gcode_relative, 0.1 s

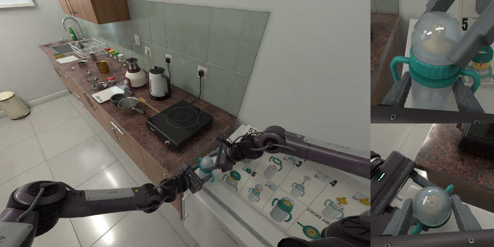R 452 -217 133, 37 52 -77, 83 -56 1, 56. L 452 -209 66, 35 -87 -33, -93 -38 1, 59. Base. Camera 130 -24 699, 70 -20 -68, -27 -96 0

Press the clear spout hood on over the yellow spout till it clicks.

T1 G91 G1 X0.4 Y-0.1 Z6.3 A0.0 B0.0 C0.0 S45.7
T2 G91 G1 X0.4 Y0.0 Z-1.2 A0.0 B0.0 C0.0 S49.5
